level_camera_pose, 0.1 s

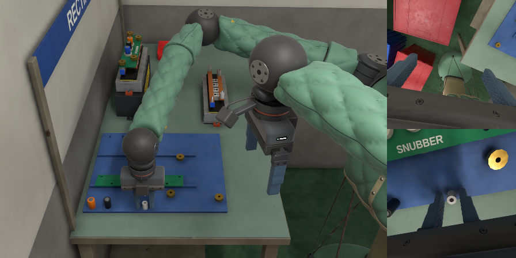R -119 850 770, -1 100 0, 100 1 4, 26. L 134 508 558, 0 100 0, -21 0 98, 110. Base. Camera 876, 1 61 79, 100 -2 0
R470713442499600500600501504026 L534627389500600500479500598110 B500500500

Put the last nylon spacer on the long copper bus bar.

R470712443499600500600501504000
